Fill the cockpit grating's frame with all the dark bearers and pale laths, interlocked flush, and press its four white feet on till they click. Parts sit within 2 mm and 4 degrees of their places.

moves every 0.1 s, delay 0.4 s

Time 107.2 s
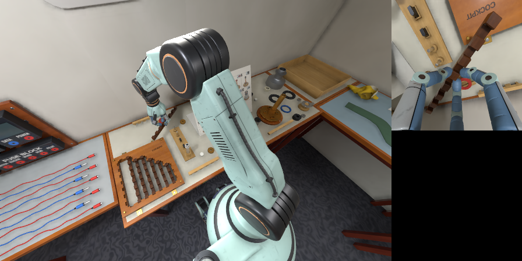C556 R451647355508600499406507533016t500482647i512508646m487508647e498534308

R471500442500481501500
R471501441500480501500
R472503441499480501500
R473506442499481501500
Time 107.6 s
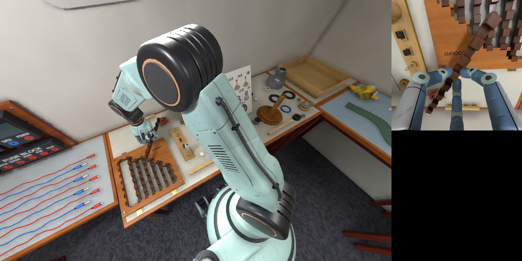C556 R438647330507600502400507504016t500482647i512508646m487508647e493530296

R473510443499481500500
R474519445500482499500
R476527452500484499500
R484526469499489501500
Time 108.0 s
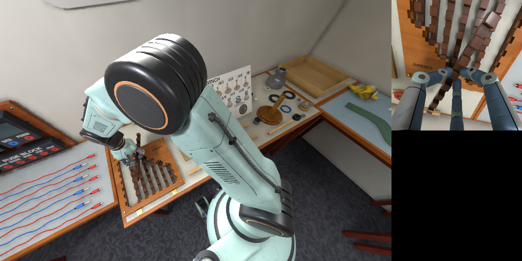C556 R425648304505600504404506474016t500482647i513508646m487508647e486530285

R493520487499495502500
R500511497499499502500
hold
hold
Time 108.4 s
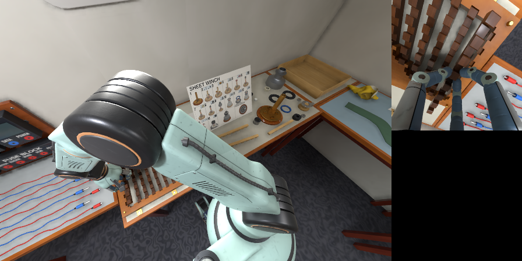C556 R415658284505600505412507452016t500482647i513508647m487508647e476537277

hold
R500500503499501502500
R500500504498502504500
R500501503
